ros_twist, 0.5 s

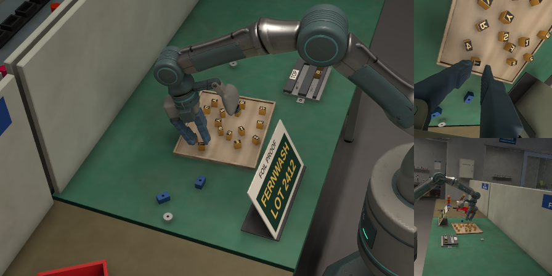R 611 -117 57, -30 4 -95, -95 9 30, 22. Base. Camera 547 1064 1225, 3 -71 -70, -100 -2 -3

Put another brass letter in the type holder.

twist: {linear: {x: 0.003, y: 0.004, z: -0.013}, angular: {x: -0.01, y: 0.00, z: 0.07}}
gripper: {position: 0.022}
cmd_vel: {linear: {x: 0.000, y: 0.000}, angular: {z: 0.000}}
